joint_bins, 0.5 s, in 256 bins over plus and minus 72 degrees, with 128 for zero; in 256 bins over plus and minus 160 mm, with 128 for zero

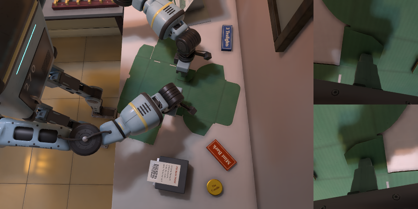R joints 92 0 -86 47 80 -72 53, 591 12 20, 2 16 -99, -12 -98 -16, 0. L joints 92 21 -84 56 87 -75 26, 606 159 21, -4 -18 -98, -11 -98 19, 0. Torso joints 454. Base. Camera 660 -291 1005, -14 28 -95, 98 19 -9

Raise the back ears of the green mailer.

128 125 129 122 130 127 113 1 127 135 128 141 125 130 146 0 128 128 128 128
